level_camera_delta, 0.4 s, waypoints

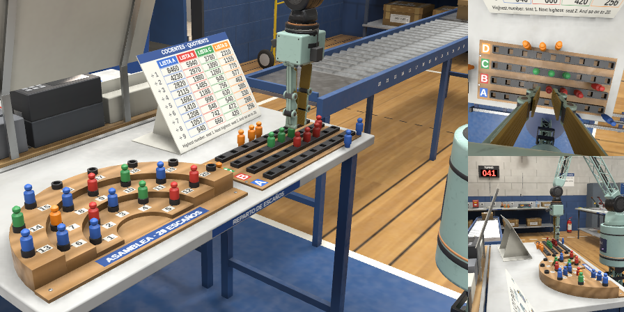R 175 543 1569, -2 100 -1, 64 2 76, 34. Base. Camera 1487, 0 39 92, 100 0 0

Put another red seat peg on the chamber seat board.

R506508507501501498500 B500499500
